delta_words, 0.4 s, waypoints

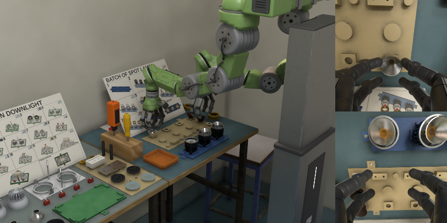R 162 879 2048, 0 100 0, -66 0 -75, 58, tips 18 -37 147, 18 37 146, -18 37 147, -18 -37 147. L -66 934 2014, 0 100 0, -66 0 -75, 28, tips 19 22 147, 18 -22 146, -18 -22 147, -18 21 147. Base. Camera 995, 0 39 92, 100 0 0

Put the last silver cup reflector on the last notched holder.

R right 0 tipaway 0 open 1t500499499i500501500m500501500r500500500 L down 14 tipaway 0 open 1t500500500i500500500m500500500r500500500
